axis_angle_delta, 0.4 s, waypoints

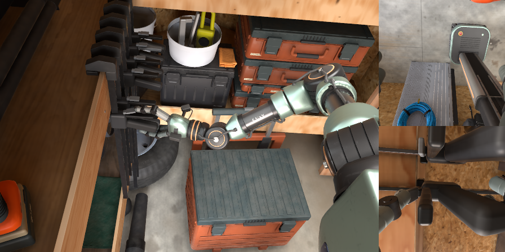R 474 -571 1105, 96 -27 -9, -12 -11 -99, 84, tips 0 -45 144, 12 59 145, -12 53 145. L 309 324 1336, 0 0 -100, 0 -100 0, 126, tips 0 75 145, 12 -74 147, -12 -74 147. Camera 389 95 1901, -6 -63 -77, -100 -1 8

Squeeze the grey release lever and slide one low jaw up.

right position: 0.3 0.0 0.1; rotation: -0.20 0.98 0.04 1.9; gripper: 8.0; thumb: 0.0 -0.3 0.1; index: 0.0 -0.8 0.2; middle: 0.0 -0.4 0.1
left position: 0.3 0.1 -0.1; rotation: -0.52 0.85 -0.09 0.2
